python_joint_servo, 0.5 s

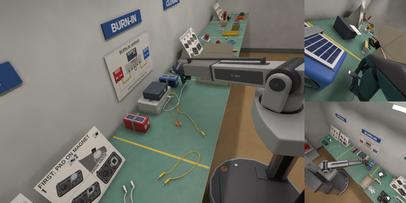R joints 42 76 226 -39 -66 81, 528 -571 32, -2 -1 -100, -35 -94 2, 0, tips 16 37 104, 19 58 104, 7 32 70, -8 29 64, -17 31 56. Torso joints 702. Base. Camera 375 702 785, 29 -76 -58, -96 -25 -15
arm.servo_j([0.735, 1.326, 0.226, -0.683, -1.160, 1.415])
arm.gripper.move(0.000)
arm.move_thumb(0.016, 0.037, 0.104)
arm.move_index(0.019, 0.058, 0.104)
arm.move_middle(0.007, 0.032, 0.070)
arm.move_ring(-0.008, 0.029, 0.064)
arm.move_little(-0.017, 0.031, 0.056)
torso.move(0.702)
base.move(0.000, 0.000, 0.000)

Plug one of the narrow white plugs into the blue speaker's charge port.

arm.servo_j([0.714, 1.336, 0.253, -0.682, -1.198, 1.445])
arm.move_thumb(0.019, 0.053, 0.094)
arm.move_index(0.023, 0.040, 0.090)
arm.move_ring(-0.008, 0.029, 0.063)
arm.move_little(-0.017, 0.031, 0.058)
